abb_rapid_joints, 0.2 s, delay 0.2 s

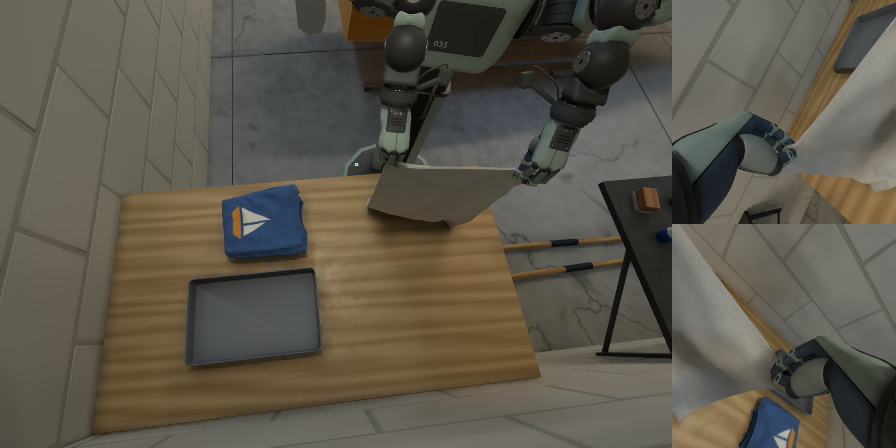R joints 145 31 60 117 63 -8 -11, 474 -125 409, -6 0 -100, 99 9 -6, 0, tips 13 38 102, 18 43 104, 3 47 105, -10 42 102. L joints 146 31 62 114 64 -12 -13, 476 126 431, -6 -1 -100, -99 9 6, 0, tips 12 -38 102, 18 -49 104, 3 -50 104, -11 -47 102. Torso joints 841. Base. Camera 855 -200 982, -35 -3 -94, -16 99 3
T_ROB_R: MoveAbsJ [144.6,31.4,60.3,117.3,62.5,-8.1,-11.1], vmax, fine, tool0;
T_ROB_R: g_MoveTo 0.0;
T_ROB_R: Set_thumb [12.7,37.9,102.2];
T_ROB_R: Set_index [18.2,43.4,103.9];
T_ROB_R: Set_middle [3.1,47.1,105.4];
T_ROB_R: Set_ring [-10.4,42.0,102.3];
T_ROB_L: MoveAbsJ [146.2,31.3,61.6,114.2,64.2,-11.8,-12.9], vmax, fine, tool0;
T_ROB_L: g_MoveTo 0.0;
T_ROB_L: Set_thumb [12.5,-38.2,101.6];
T_ROB_L: Set_index [18.2,-48.7,104.3];
T_ROB_L: Set_middle [2.9,-49.7,103.7];
T_ROB_L: Set_ring [-10.5,-46.6,102.3];
Set_torso [841.5];
Set_base [0.0,0.0,0.0];

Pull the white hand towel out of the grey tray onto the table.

T_ROB_R: MoveAbsJ [138.9,28.6,57.3,108.9,59.1,-6.9,-16.4], vmax, fine, tool0;
T_ROB_R: Set_thumb [14.5,47.1,98.0];
T_ROB_R: Set_index [16.8,38.2,102.1];
T_ROB_R: Set_middle [3.8,43.2,103.4];
T_ROB_R: Set_ring [-10.4,42.0,102.4];
T_ROB_L: MoveAbsJ [139.8,28.2,59.4,105.1,61.7,-10.6,-18.5], vmax, fine, tool0;
T_ROB_L: Set_thumb [14.2,-46.1,98.5];
T_ROB_L: Set_index [17.4,-41.3,101.5];
T_ROB_L: Set_middle [3.2,-48.4,103.5];
T_ROB_L: Set_ring [-10.5,-46.5,102.3];
